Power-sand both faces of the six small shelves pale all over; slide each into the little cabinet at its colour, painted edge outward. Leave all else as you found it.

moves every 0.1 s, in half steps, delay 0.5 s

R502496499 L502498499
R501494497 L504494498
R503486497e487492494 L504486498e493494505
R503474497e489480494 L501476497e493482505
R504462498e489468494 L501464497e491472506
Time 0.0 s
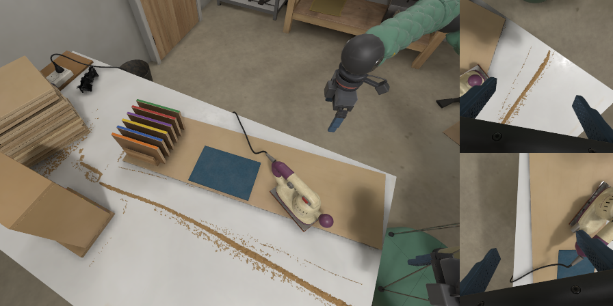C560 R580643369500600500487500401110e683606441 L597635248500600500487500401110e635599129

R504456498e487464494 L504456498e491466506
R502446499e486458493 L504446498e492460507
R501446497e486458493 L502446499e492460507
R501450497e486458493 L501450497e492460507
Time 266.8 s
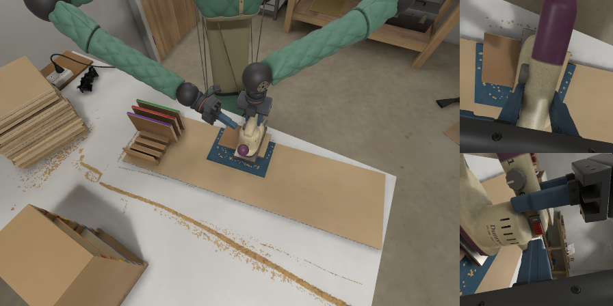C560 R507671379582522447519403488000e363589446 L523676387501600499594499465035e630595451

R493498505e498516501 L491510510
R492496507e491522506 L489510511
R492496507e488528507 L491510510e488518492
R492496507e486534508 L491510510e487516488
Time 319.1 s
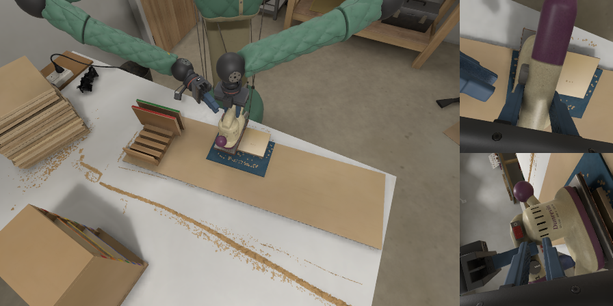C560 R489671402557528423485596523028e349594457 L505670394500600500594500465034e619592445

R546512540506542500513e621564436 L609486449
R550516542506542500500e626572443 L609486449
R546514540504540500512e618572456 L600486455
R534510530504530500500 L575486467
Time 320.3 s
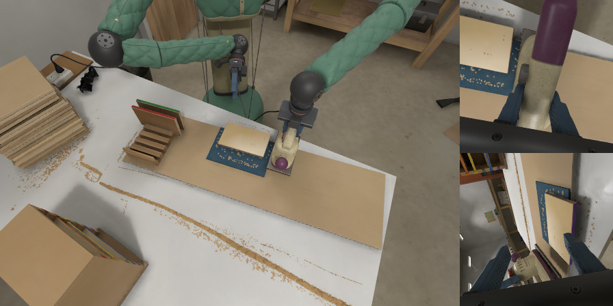C560 R506678424490540409505592540077e398624431 L556669369500600500594500465034e643592460

R515504520503524501500e634382474 L546486479
R521506526506528500513e627420488 L549486478e491508495
R518506523504522500500e589454496 L536488483e493512492
R510500513502512499500e545478499 L518484491e491506493
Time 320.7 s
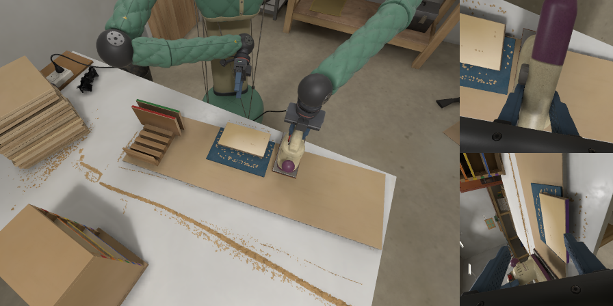C560 R509680427485542410508591541077e413611425 L561669366500600500594500466034e645592461

Re515496500 Le487506490
hold
hold
hold
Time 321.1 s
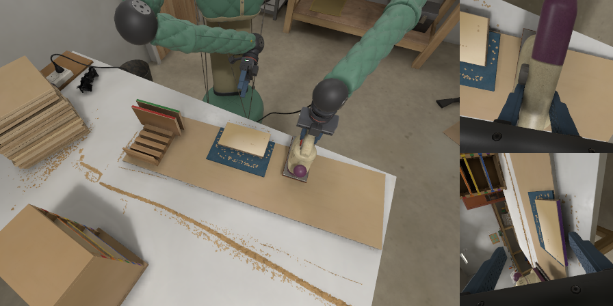C560 R513681430471543415514590540090e439591422 L571669362500600500594500466034e646593462

hold
hold
L501488502
hold
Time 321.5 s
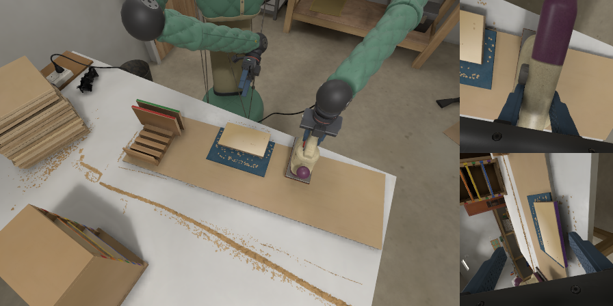C560 R514681431469543415515590541090e441590422 L571669361500600500594500466034e646592462

hold
hold
hold
hold
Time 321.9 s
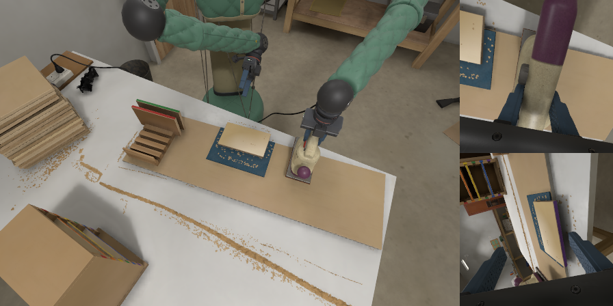C560 R514681431469543415515590541090e441590422 L572669361500600500594500466034e647593463

R503506492e518482501
R507518480496500502500e540474503
R516532459493502503500e544490502
R522548442491502504500e539520501
R526556431489500505500e539532501
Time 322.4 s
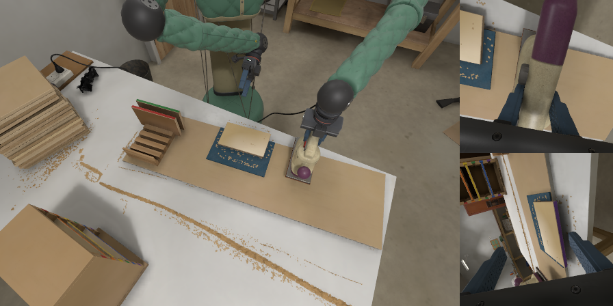C560 R514681431469544415515590541090e441590422 L572669361500600500594500466034e647593463

R523556430489498505500
R518544432491500504500
R507532437493500503500e502538499 Le487506488
R493518447e487528499
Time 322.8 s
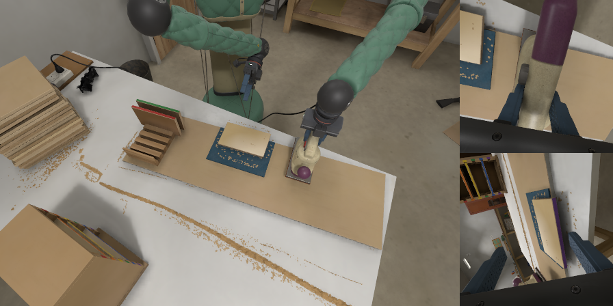C560 R517687424468540414514592537090e449588422 L572669361500600500594500466034e647592463

R483506453
R482500456
R483498459
R487498473
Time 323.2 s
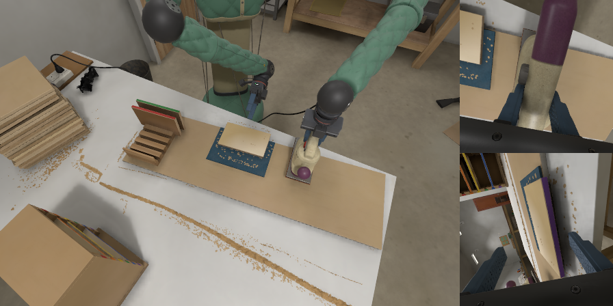C560 R522698409466532411511595530090e454595423 L572669361500600500594500466034e647593463

R493498488499500498466
R497496497
R498494501500500500460
R499492503500500500460
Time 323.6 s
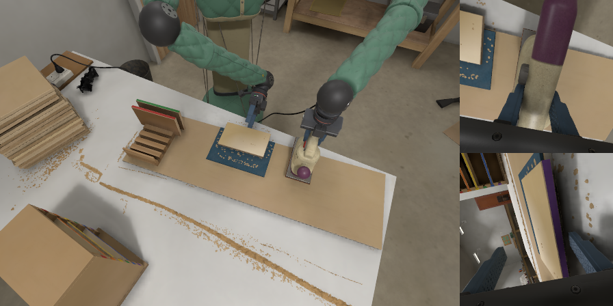C560 R519700398467531411510595529090e449595422 L572669361500600500594500466034e647593463

R499492503500500500460
R497494503500500500471
hold
R497498503500500500480
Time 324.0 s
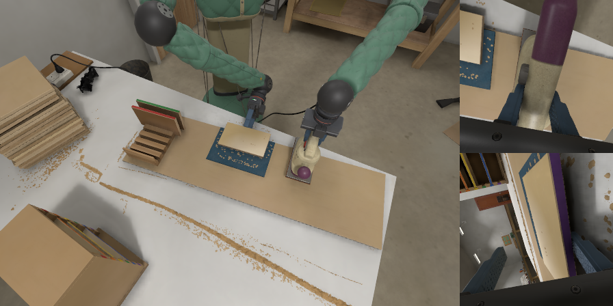C560 R518700395467531411511595529077e448595422 L572669361500600500594500466034e647593463

R499496503
hold
hold
hold
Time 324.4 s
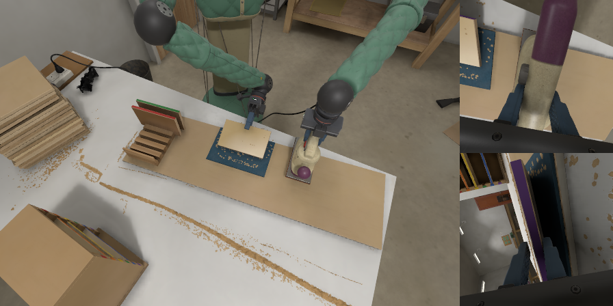C560 R518699395467531411511595530020e448594422 L572669361500600500594500466034e647593463

hold
hold
R496496502
R494496502
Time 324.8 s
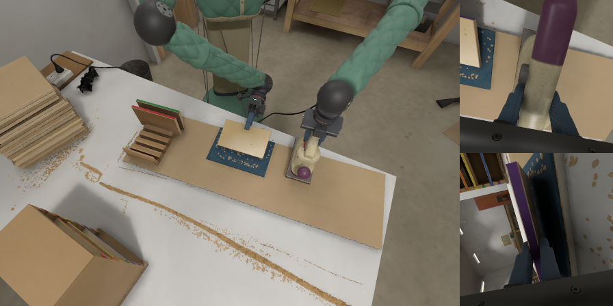C560 R518700395467532411511595530011e448594422 L572669361500600500594500466034e647593463

R494494502
hold
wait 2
R500474504501498508500e513480501
R502450506505494517500e516454502
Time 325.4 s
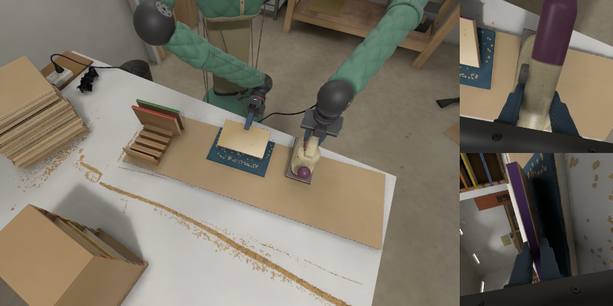C560 R517699395467532411511595530011e447594422 L572669361500600500594500466034e647593463

R505430507511488532500e526430507
R503426507516482550500
R502430506523476566500 L497486503
R499440503526474576500e555404523
R499446503529472581500e566406529
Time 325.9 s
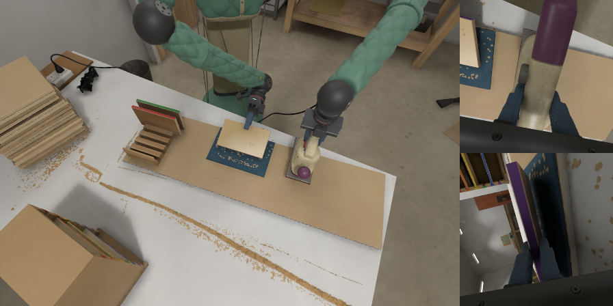C560 R517696395467532411506595531011e449588422 L572669361500600500594500466034e647593463

R498448501530472585500e568410535
R496456502530472585500e538442524
R497464503529472583500e503480507
R494478502530472585500e503492503
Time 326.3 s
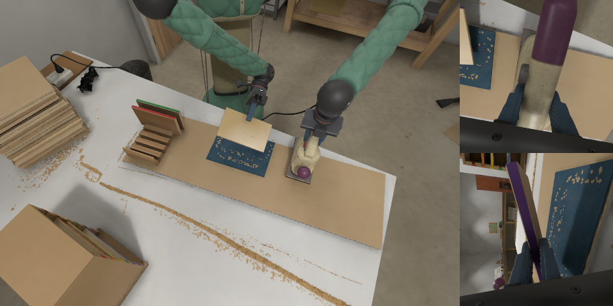C560 R518683396467531411465584542011e457567426 L572669361500600500594500466034e647593463

R496492502529472583500e508506499
R501504502529470583500e501524491
R499518503529470583500e498542486
R499532503529470583500e505550485
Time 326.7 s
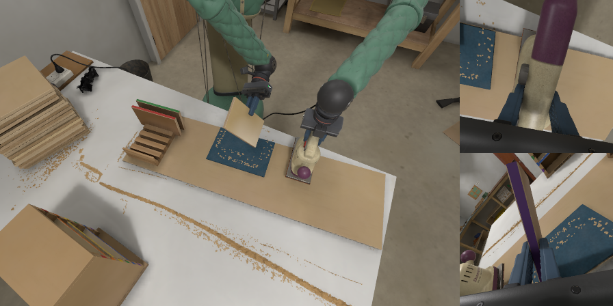C560 R518673396467531411417535543011e464552431 L572669361500600500594500466034e647593463

R497544503530470585500e511558485
R498552505530470585500e513566484
R498556505530472585500e510574483
R499556503530474579500e504576483
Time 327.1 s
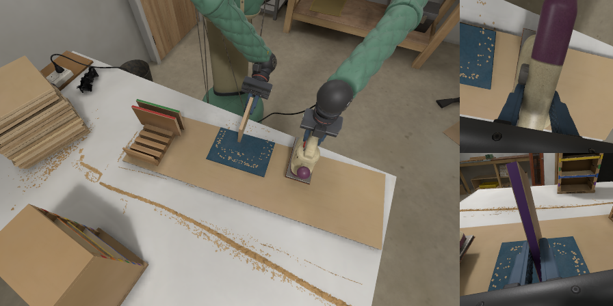C560 R518673396467531411407471524011e464553431 L572669361500600500594500466034e647593463

R499554503527474573500e503572486
R497546503519480553500e495564487
R498540505510488530500e501556491
R497534503504496516500e501552493 Le485504484
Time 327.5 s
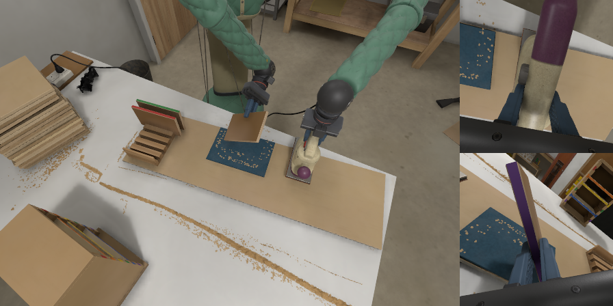C560 R518684396467531411441420494011e466564428 L572669361500600500594500466034e647593463

R499524503502498506512e495546493
R496512502e489534494
R496500500500500500540e497518497
R497496499498500501531
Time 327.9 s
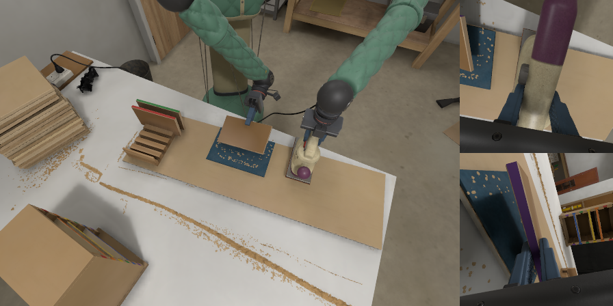C560 R518695396467531411485405472011e466576426 L572669361500600500594500466034e647593463

R497498499499500498539
R497498499
R497496499500500500514
R499494507
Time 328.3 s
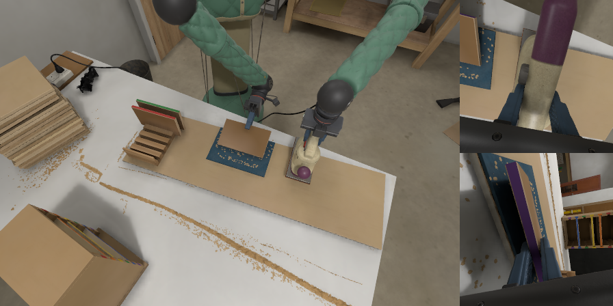C560 R518700396467531411489405470033e464581425 L572669361500600500594500466034e647592463

R504494520
R517490541
R528486558
R544478566504500498500
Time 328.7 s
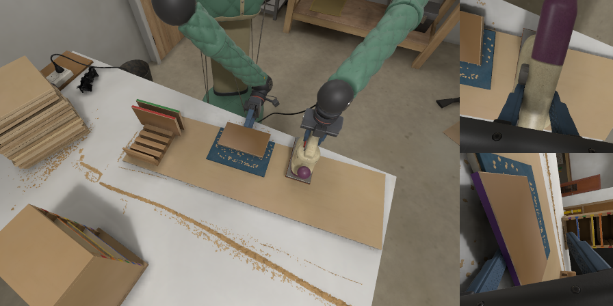C560 R518700395467531411489405471089e464581425 L572669361500600500594500466034e647592463

R556470564506502498500
R565464564506502498500
R564464558506500498500
R556468548
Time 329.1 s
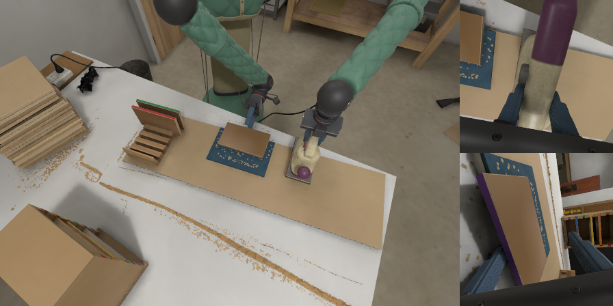C560 R521699401467531411490405471089e468581425 L572669361500600500594500466034e647592463

R541476537504500498500
R522484523
R509490511
hold
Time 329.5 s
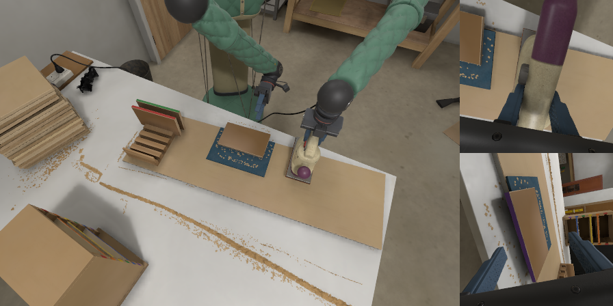C560 R533694414467535412488406467089e476580427 L572669361500600500594500466034e647592462

hold
hold
R493494499499496498497 L492486507
R480490493499488498500 L482486514
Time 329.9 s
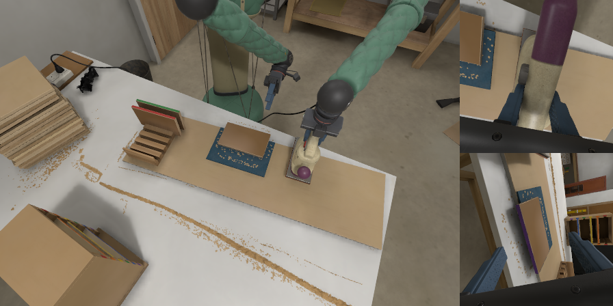C560 R541690420467537413487407465089e479579429 L572669361500600500594500466034e646592462

R452480476497474499500 L463486521
R424468462494458500462 L446486531
R402460449493444499500 L428488542
R397458449493440499463e382408502 L420488548500502500500
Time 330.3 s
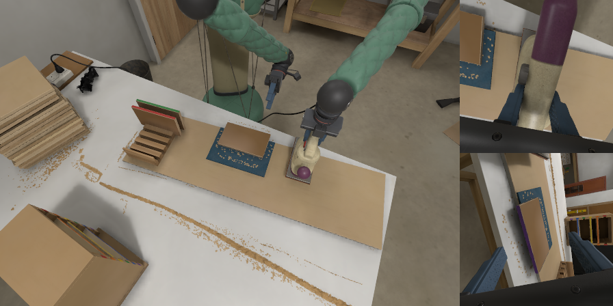C560 R541689420469537413487407465089e479579429 L572669362500600500594500466034e646592462

R414464457496448500500e351454495 L428488542
R440474468496460500500e331508488 L446488533
R451478470496464500500e316532493 L455490527
R457478468496462500486e313534507 L453490528
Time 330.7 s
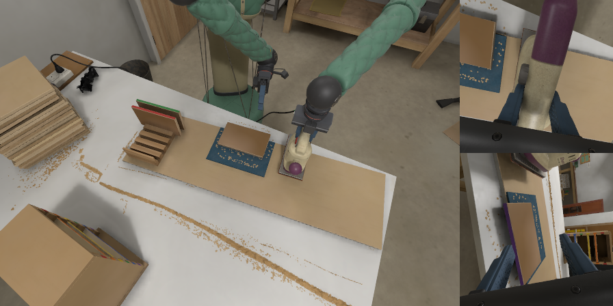C560 R530685414489535407495406466054e470569428 L564669366500600500594500466034e645592461

R468476457495456498500e319532522 L444488533
R477474449494452496493e336528532 L440488539499502498500
R494474438493444494500e341542539 L440492539
R515476429493438494500e346576541 L448500532
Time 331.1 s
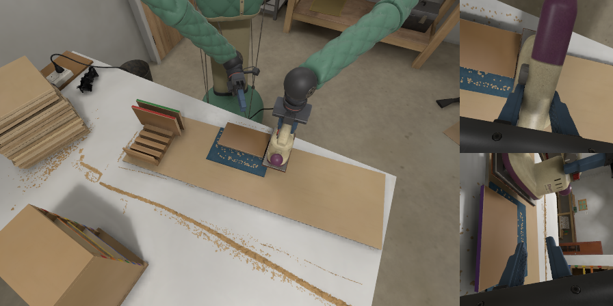C560 R512678404526531409507405470028e431558427 L549669375500600500594500466034e642592459

R526482425493440494495e368608536 L460510525
R531486433494452496500e401620527 L476518514e472518485
R538490450497468499500e447614513 L489522509e481516486
R545492467497484499500e491578495 L498520505e484520487
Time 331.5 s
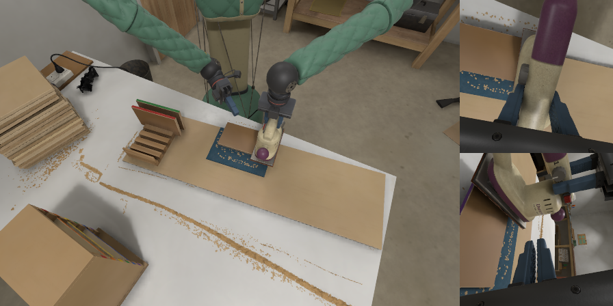C560 R507674395551528419514404476005e403561432 L538670381500600500594499465034e639592457

R546494481e525546481 L504512505e487518488
R540494488 L506508504e485518491
R525496492 L503508503e485516491
Le488514492
